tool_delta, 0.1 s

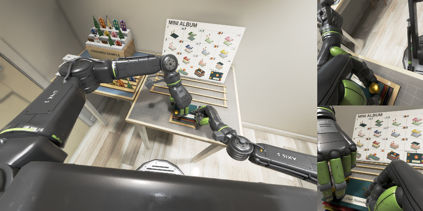R 163 484 274, -61 66 44, 25 -37 90, 0, tips 21 44 80, 17 50 125, 6 44 74, -10 40 66, -22 39 60. L 84 475 282, -1 100 1, -62 -1 78, 23, tips 16 -28 124, 24 -67 125, 6 -66 125, -9 -40 61, -21 -40 54. Base. Head 5 57. Camera 547, 0 84 55, 100 0 0

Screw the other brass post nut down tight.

R498499501500500500500t500500500i499505501m500500500r500500500l500500500 L500500498501499450501t500501500m500500500r499500504l500500502 B500500500
